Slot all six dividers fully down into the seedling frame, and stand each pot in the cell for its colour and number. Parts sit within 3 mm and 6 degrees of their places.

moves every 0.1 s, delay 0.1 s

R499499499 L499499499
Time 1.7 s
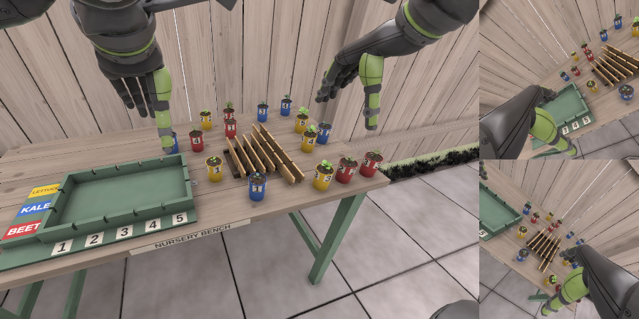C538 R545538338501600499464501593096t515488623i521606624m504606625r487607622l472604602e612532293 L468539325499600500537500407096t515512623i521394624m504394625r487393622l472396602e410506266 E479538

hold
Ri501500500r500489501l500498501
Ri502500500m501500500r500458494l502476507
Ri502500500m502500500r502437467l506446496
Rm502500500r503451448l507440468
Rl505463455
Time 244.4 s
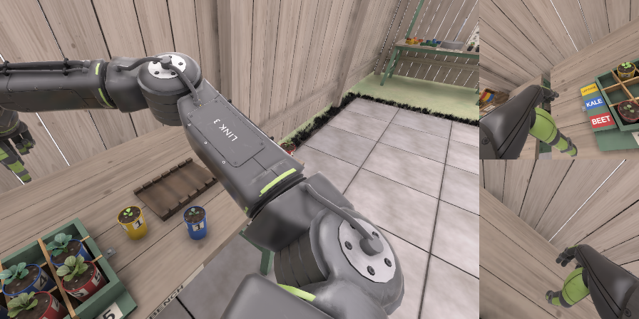C538 R377577342500600500419500559060t515509624i523584625m506585625r490540566l478539560e475527334 L365561214500600500590500456096t515512623i521394624m504394625r487393622l472396602e407539135 E441538

hold
hold
hold
hold
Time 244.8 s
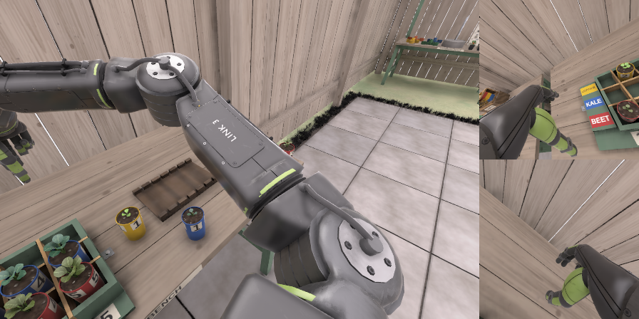C538 R376577342500600500419500559060t515509624i523584625m506585625r490540566l478539560e473527333 L364560214500600500590500456096t515512623i521394624m504394625r487393622l472396602e406540134 E441538

hold
hold
E502500
R501499500 E519500
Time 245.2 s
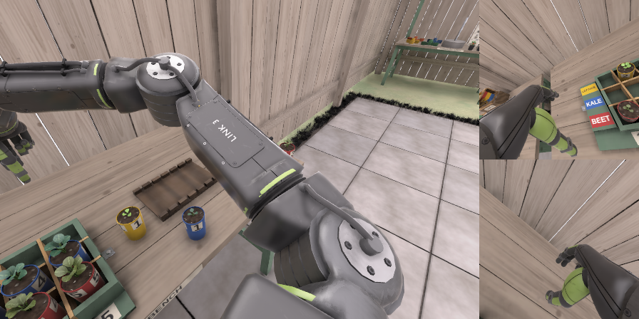C538 R376577342500600500419500559060t515509624i523584625m506585625r490540566l478539560e473527333 L364561214500600500590500456096t515512623i521394624m504394625r487393622l472396602e406540134 E441538

L501499500 E548500
E580500
E602500
E605500
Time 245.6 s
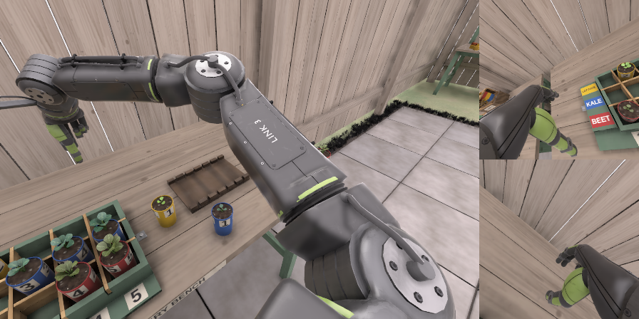C538 R396577360500600500430500571060t515509624i523584625m506585625r490540566l478539560e490527336 L364561236500600500581500442096t515512623i521394624m504394625r487393622l472396602e392540150 E451538

E588500
E556500
hold
hold
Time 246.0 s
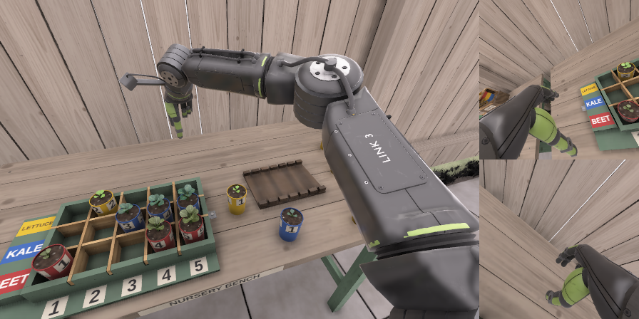C538 R457577390500600500464500593060t515509624i523584625m506585625r490540566l478539560e534527330 L378561289500600500551500414096t515512623i521394624m504394625r487393622l472396602e370540199 E474538

hold
hold
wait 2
R508499493500499500500t500496500i500504500m501503500 L497498492500499500500
R515500487500497500500 L493498483500497500500
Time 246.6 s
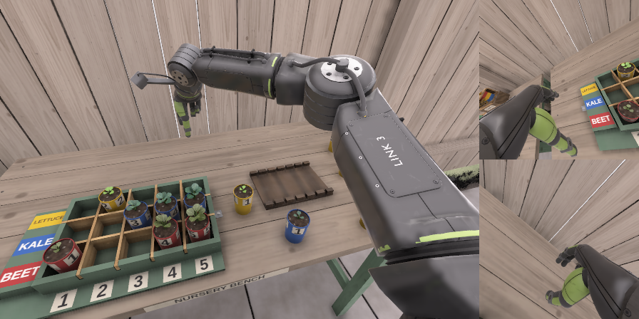C538 R460577391500600500466500594060t515509624i523584625m506585625r490540566l478539560e536527330 L379561291500600500550500413096t515512623i521394624m504394625r487393622l472396602e370540202 E475538

R523499480500493500500 L489498475500492500500
R528500475500489500500m500501500 L486498469500487500500
R532500472500485500500e547499497 L484498467500484500500
R533501471500483500500e548500494 L483499466500482500500
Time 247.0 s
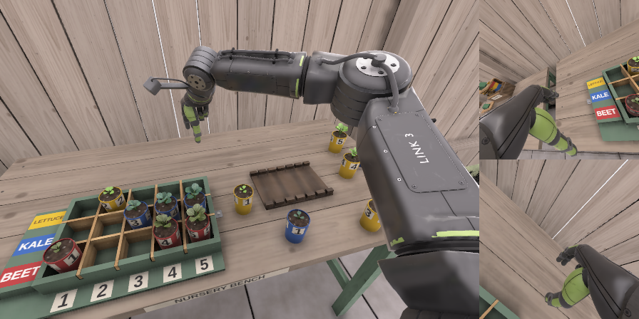C538 R469577383500600500457500590067t515506624i523588625m507588625r490540566l478539560e550526330 L374560282500600500559500419096t515512623i521394624m504394625r487393622l472396602e370543194 E475538

R533501471500482500500 L483499465499481500500
R533501471499482500500 L483499465499482500500
R533500471499482500500 L484499467499484501500
R533500471500482500500 L485499468500487501500
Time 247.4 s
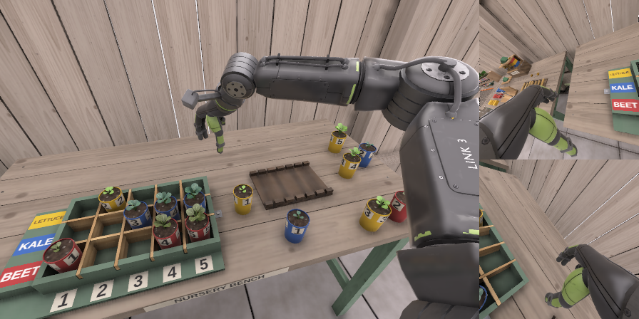C538 R481578372500600501437499578067t515505624i523588625m507588625r490540566l478539560e571528327 L367560269500600500577500436096t515512623i521394624m504394625r487393622l472396602e372547185 E475538

R533501471500482500500 L488499474500492500500
R532501471499482499500e536511483 L492499482
R532501471499482499500e534510481 L496498491
R532501472499482500500 L499499497
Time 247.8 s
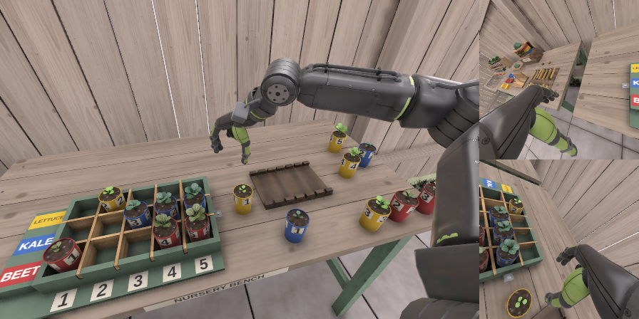C538 R496578358499600501417499556068t515505624i523588625m507588625r490540566l478539560e588533320 L360560256500600500586500449096t515512623i521394624m504394625r487393622l472396602e374552178 E475538

R533501472500482500500
R533501472500482499500
R533501471499482499500
R532501471499482500500
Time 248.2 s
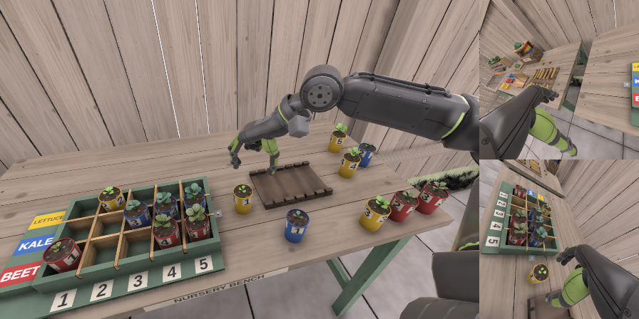C538 R510579345500600501405499531068t515505624i523588625m507588625r490540566l478539560e602540311 L360560255500600500586500449096t515512623i521394624m504394625r487393622l472396602e374552178 E475538

R532501472499482500500 L500499500500499500500
R532501472499483499500
R531503473500485499500
R528506476500489499500
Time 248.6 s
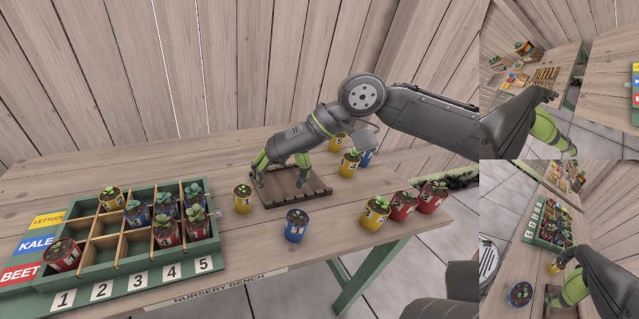C538 R522579334499600501400499508068t515505624i523588625m507588625r490540566l478539560e612548300 L360560255500600500586500450096t515512623i521394624m504394625r487393622l472396602e374552178 E475538

R519508484499494499500
R510510492
R504507497499499500500
hold
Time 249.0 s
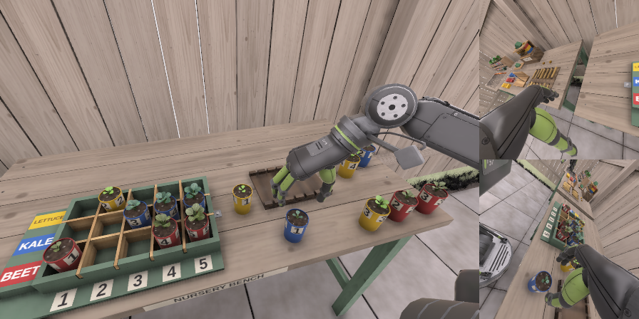C538 R532582325500600501400500495068t515505624i523588625m507588625r490540566l478539560e617553292 L360560255500600500586500450096t515512623i521394624m504394625r487393622l472396602e374552178 E475538

R500500501
hold
hold
hold
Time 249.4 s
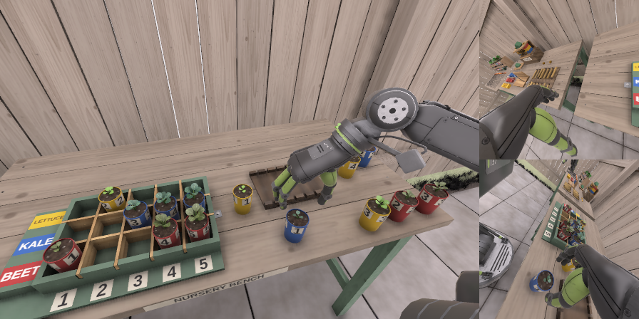C538 R532583325500600500400500494068t515505624i523588625m507588625r490540566l478539560e617553291 L360560255500600500586500450096t515512623i521394624m504394625r487393622l472396602e374552178 E475538

R499500501
hold
R499500501
hold
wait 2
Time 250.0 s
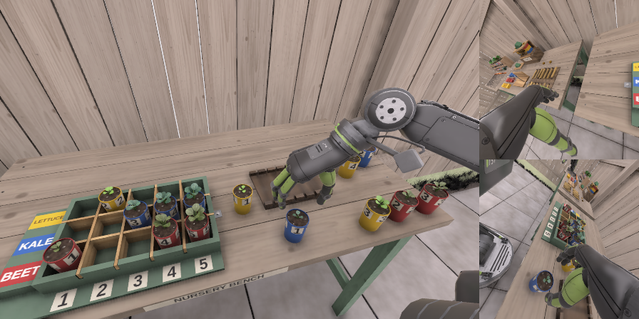C538 R532583325500600500400500494068t515505624i523588625m507588625r490540566l478539560e617553292 L360560255500600500586500450096t515512623i521394624m504394625r487393622l472396602e374552178 E475538

R501506500
R502513500
R502521500
R501525500500500499500
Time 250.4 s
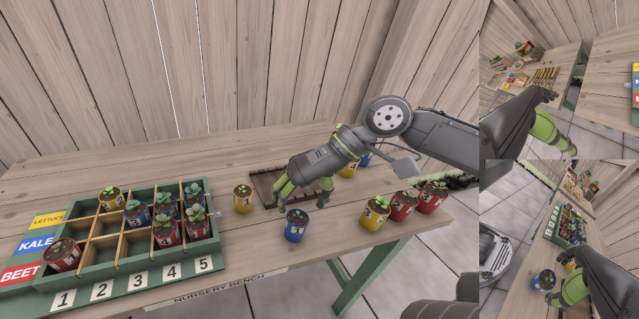C538 R532587325500600500400500494068t515505624i523588625m507588625r490540566l478539560e618553291 L360560255500600500586500450096t515512623i521394624m504394625r487393622l472396602e374552178 E475538

R500524500
R500519500500500500500
R500514500
R500510500
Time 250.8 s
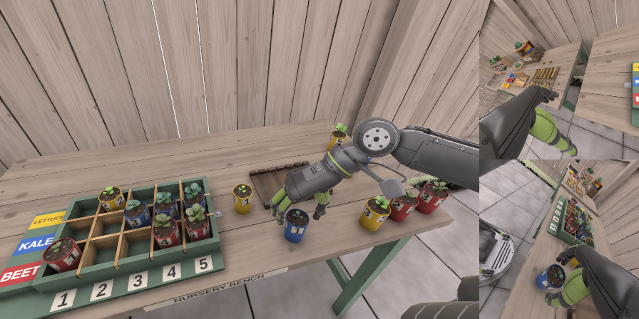C538 R532597324500600500400500494068t515505624i523588625m507588625r490540566l478539560e618554290 L360560255500600500586500450096t515512623i521394624m504394625r487393622l472396602e374552178 E475538

R500506500
hold
R500499501
hold
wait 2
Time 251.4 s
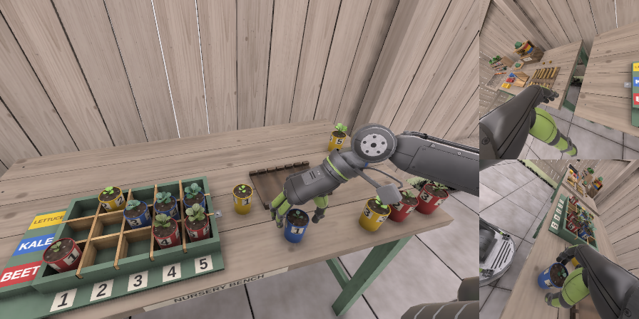C538 R532599325500600500400500494068t515505624i523588625m507588625r490540566l478539560e618555289 L360560255500600500586500450096t515512623i521394624m504394625r487393622l472396602e374552178 E475538

Rt501510500i498495500m498496500
hold
Rt501509500i499495500m498496500
Rt501507500i500496500m499496500
Ri500496500
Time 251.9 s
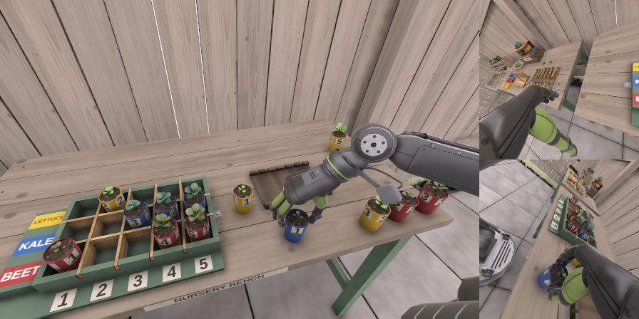C538 R532599325500600500400500494053t517515624i522583625m504584626r490540566l478539560e618555289 L360560255500600500586500450096t515512623i521394624m504394625r487393622l472396602e374552178 E475538

Ri500496500m500497500
Ri500496500m500497500
Rt500504500i499496500m500497500
Rt500505500m500497500
Rt500507500m500497500
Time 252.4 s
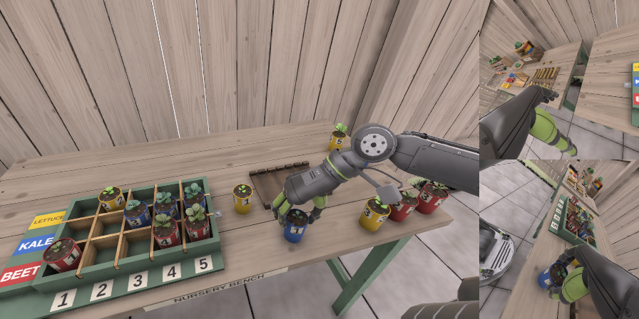C538 R532599325500600500400500494045t517518625i521579626m504579626r490540566l478539560e618555289 L360560255500600500586500450096t515512623i521394624m504394625r487393622l472396602e374552178 E475538

Rm500497500
Rt499505500m500497500
R500498500t499503500m500496500
R500490500
R500479500
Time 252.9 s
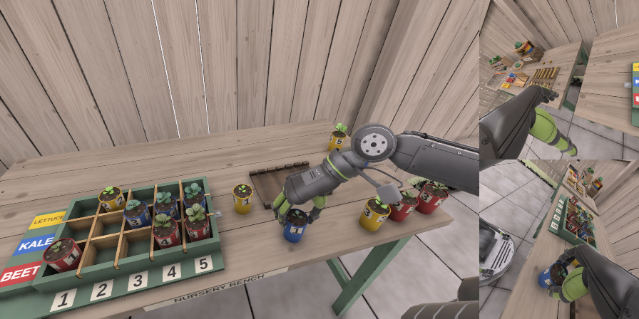C538 R532599324500600500400500494044t516519625i521579626m504577626r490540566l478539560e618555289 L360560255500600500586500450096t515512623i521394624m504394625r487393622l472396602e374552178 E475538

R500465501t499500499
R499453500500501500500t498499499
R496447499500503500500t498499499
R490448499499505500500t499502499
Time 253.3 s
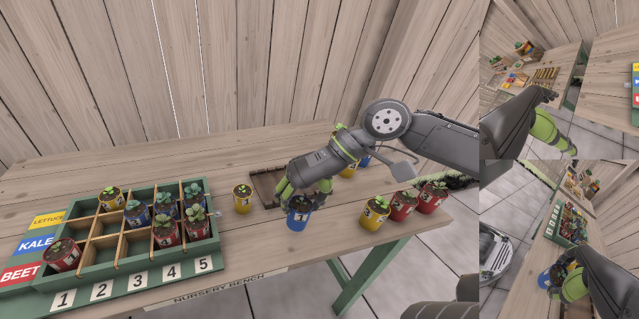C538 R532587325500600500400500494045t516517625i521578626m504576626r490540566l478539560e617553291 L360560255500600500586500450096t515512623i521394624m504394625r487393622l472396602e374552178 E475538

R475459499499506500500t500505499i500498500m500498500e483478524
R458473499500507500500t501508499m500497500e478472530
R448487499500507500500e472469532
R444497498499506500500
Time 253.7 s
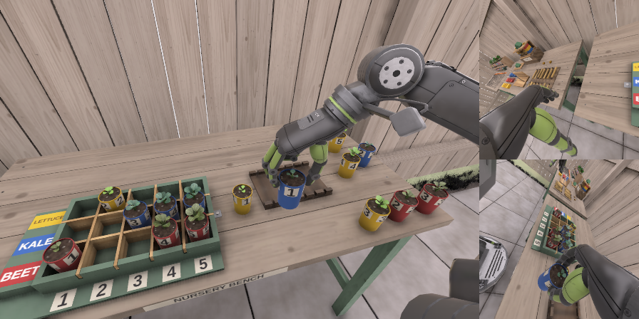C538 R521567324500600500400500504045t515517624i521577626m504575626r490540566l478539560e611544301 L360560255500600500586500450096t515512623i521394624m504394625r487393622l472396602e374552178 E475538

R444500498500507500500t500505501
R444500498500507501500
R444500498500507501500e455472525
R445500498500507501500t500509499e451472521
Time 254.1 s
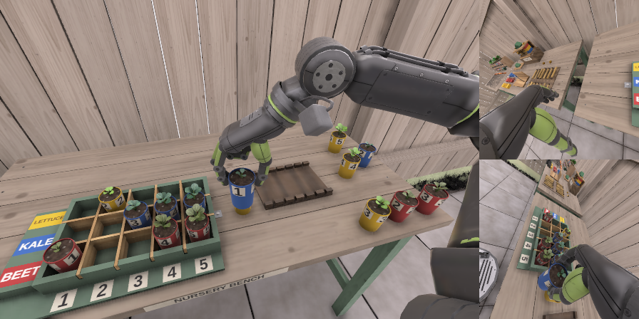C538 R497566323501600500401501513045t515517625i521577626m504575627r490540566l478539560e595532315 L360560255500600500586500450096t515512623i521394624m504394625r487393622l472396602e374552178 E475538

R445500499501507501500t500507499e449475518
R444500499501507501500e446478515
R444500498500507501500e444481511
R445500498500507501500e443484506
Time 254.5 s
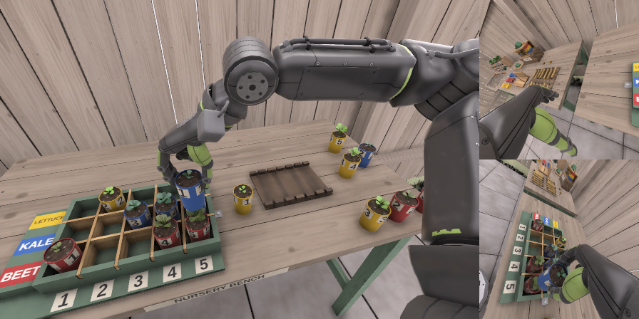C538 R473566323501600500403501524044t515517625i521578626m504576627r490540566l478539560e572520323 L360560255500600500586500450096t515512623i521394624m504394625r487393622l472396602e374552178 E475538

R445500499500507501500e443486502
R445499499500507501500e443489499
R445499499501507501500e443492495
R446499499501506501500e443496492
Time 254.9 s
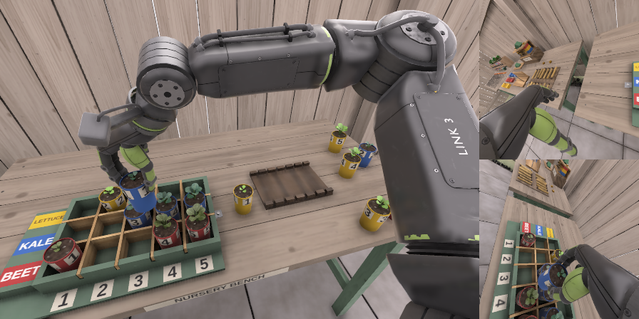C538 R449566322501600499406501534044t515517625i521578626m504576627r490540566l478539560e547514325 L360560255500600500586500450096t515512623i521394624m504394625r487393622l472396602e375552178 E475538

R445499499500507501500e443500489
R445500499500507501500e443503485
R447506499501507501500e445508483
R452514499501507501500e449519486
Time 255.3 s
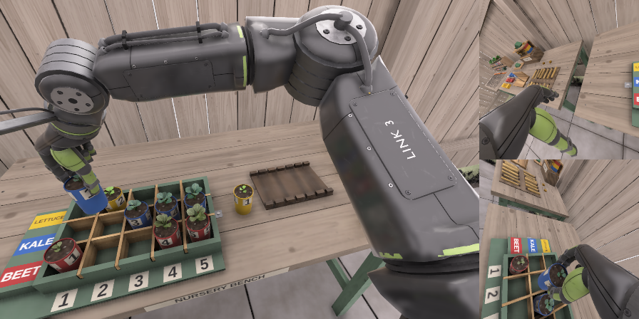C538 R427566321501600499409501542044t515517625i521578626m504576627r490540566l478539560e523513320 L360560255500600500586500450096t515512623i521394624m504394625r487393622l472396602e375552178 E475538

R466527500500505501500e463532497
R482537501500504501500e477539506
R495533502e490536510
R500522501e496526508
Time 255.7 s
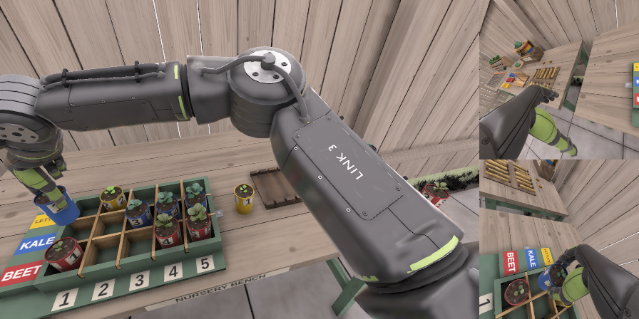C538 R409578321501600500413501550044t515517625i521578626m504576627r490540566l478539560e507525318 L360560255500600500586500450096t515512623i521394624m504394625r487393622l472396602e375552179 E475538

R502510500e498514504
hold
hold
hold
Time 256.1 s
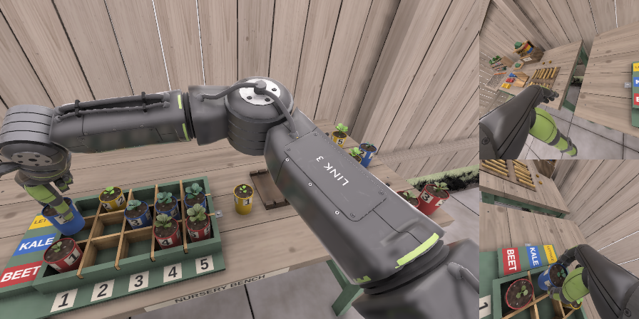C538 R408584321500600500414500551044t515517625i521578626m504576627r490540566l478539560e506532320 L360560255500600500586500450096t515512623i521394624m504394625r487393622l472396602e375552178 E475538

hold
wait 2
R503498499
hold
hold
